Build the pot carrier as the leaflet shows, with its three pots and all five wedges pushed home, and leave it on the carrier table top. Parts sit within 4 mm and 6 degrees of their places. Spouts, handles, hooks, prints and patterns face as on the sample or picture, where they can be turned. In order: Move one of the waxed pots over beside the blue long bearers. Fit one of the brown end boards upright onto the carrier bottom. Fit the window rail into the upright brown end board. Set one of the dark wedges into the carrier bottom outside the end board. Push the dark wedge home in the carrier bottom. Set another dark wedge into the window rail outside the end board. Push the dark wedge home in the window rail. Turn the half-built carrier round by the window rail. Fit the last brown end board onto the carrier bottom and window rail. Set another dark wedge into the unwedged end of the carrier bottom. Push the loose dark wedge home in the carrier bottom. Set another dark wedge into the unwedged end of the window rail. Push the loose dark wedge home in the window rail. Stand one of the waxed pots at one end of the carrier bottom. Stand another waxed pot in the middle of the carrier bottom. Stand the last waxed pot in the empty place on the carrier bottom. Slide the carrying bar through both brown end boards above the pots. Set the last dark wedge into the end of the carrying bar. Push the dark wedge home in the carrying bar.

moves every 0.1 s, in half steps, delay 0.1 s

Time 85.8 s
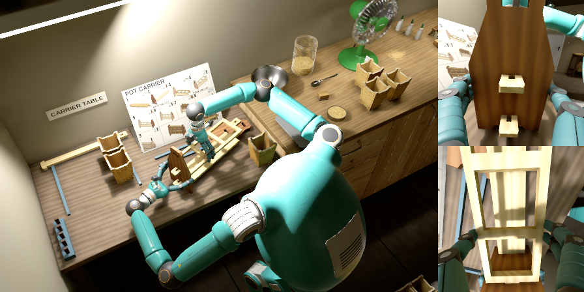C549 R474830535501600503576501435106t500437646i512559647m488559647e539776566 L452836511565503576576503435119t500568646i512431648m488432647e453846404

hold
Lt500485503i500511503m500513503
Lt500499500i500500501m500500501
Lt500501500i500498500m500498500
Lt500502500i500498500m500498500
Lt500503500m500499500
Lt500502501
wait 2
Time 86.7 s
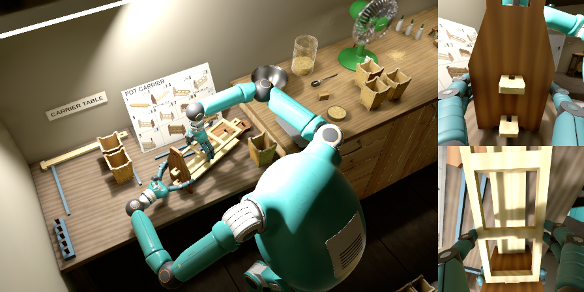C549 R474830535501600503576501435106t500437646i512559647m488559647e539776566 L452836511565503576576503435126t500573646i512428647m488428647e453846404

hold
hold
L494500494
L484500480
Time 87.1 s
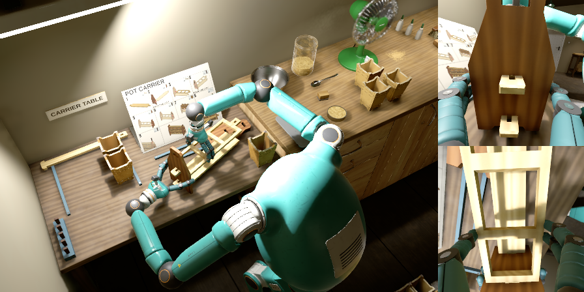C549 R474830535501600503576501435106t500437646i512559647m488559647e539776566 L452836511565503576576503435126t500573646i512428647m488428647e453846404

L477500473
L475498471t500502499i500499500m500499500
L479498477m500498500
Li500498499
